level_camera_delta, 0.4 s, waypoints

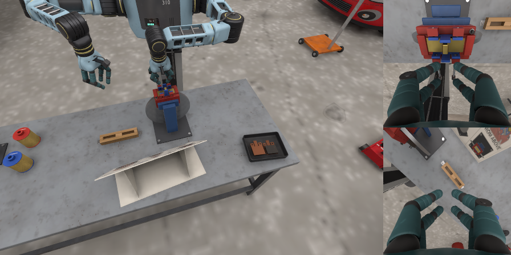R -360 516 563, 0 100 -2, -41 -2 -91, 15, tips 18 -16 131, 19 16 131, -19 15 131, -19 -15 131. L -130 572 655, -5 97 23, -97 1 -26, 22, tips 18 19 131, 19 -20 131, -19 -20 131, -19 19 131. Base. Camera 883, 1 83 56, 100 -1 0

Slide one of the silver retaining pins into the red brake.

R500500501500500500501t500500500i500500500m500499500r500500500 L460514575460498490499t500500500i500500500m500501500r500500500 B500500500
